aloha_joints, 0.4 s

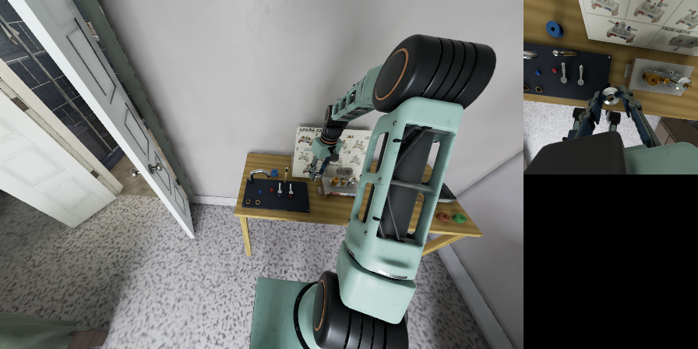R joints 12 37 9 96 -7 48 -24, 549 -50 158, -1 0 -100, 40 -92 0, 38. Torso joints 299. Base. Camera -2 143 739, 66 7 -75, 10 -99 0
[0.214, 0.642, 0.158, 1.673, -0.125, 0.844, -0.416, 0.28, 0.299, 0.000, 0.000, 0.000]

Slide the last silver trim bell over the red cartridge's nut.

[0.416, 0.717, 0.261, 1.500, -0.217, 0.951, -0.991, 0.21, 0.299, 0.000, 0.000, 0.000]
